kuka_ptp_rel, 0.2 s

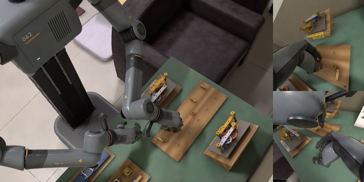R joints 30 46 -63 89 -91 29 -166, 440 19 63, -39 55 -74, 90 41 -16, 30, tips 17 23 123, 26 70 125, 6 70 125, -15 71 121. L joints 29 21 -54 83 -3 -90 99, 586 120 57, 3 3 -100, -72 -69 -4, 8, tips 16 -34 123, 25 -60 125, 6 -58 124, -14 -43 56. Torso joints 806. Base. Camera 793 -230 1158, -35 32 -88, 75 66 -7

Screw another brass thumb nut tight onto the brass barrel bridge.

R: GRIP(30.2)
L: GRIP(0.0)
